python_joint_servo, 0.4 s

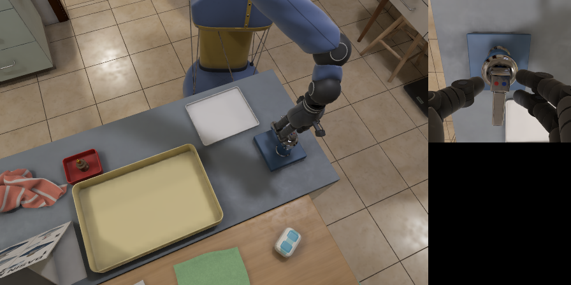R joints 132 -5 -131 84 -53 49 -111, 785 151 969, -5 -4 -100, 32 -95 2, 40, tips 0 -32 176, 15 31 178, -15 30 178. Torso joints 506. Camera 1245 -154 1872, -42 4 -90, 2 100 4
arm.servo_j([2.305, -0.091, -2.283, 1.460, -0.919, 0.851, -1.938])
arm.gripper.move(0.040)
arm.move_thumb(0.000, -0.032, 0.176)
arm.move_index(0.015, 0.031, 0.178)
arm.move_middle(-0.015, 0.030, 0.178)
torso.move(0.506)

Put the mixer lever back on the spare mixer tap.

arm.servo_j([2.363, -0.036, -2.238, 1.530, -0.913, 0.794, -1.904])
arm.gripper.move(0.079)
arm.move_thumb(0.000, -0.052, 0.176)
arm.move_index(0.015, 0.051, 0.178)
arm.move_middle(-0.015, 0.050, 0.178)
